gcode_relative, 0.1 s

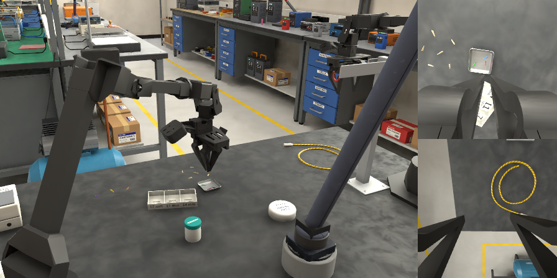R 394 -469 198, -4 1 -100, -1 100 1, 66. L 329 54 74, 1 -2 -100, -100 -10 -1, 8. Camera -417 434 513, 82 -42 -40, -46 -89 1

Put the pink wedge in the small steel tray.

T2 G91 G1 X-2.6 Y3.9 Z11.8 A0.0 B0.0 C0.0 S7.9
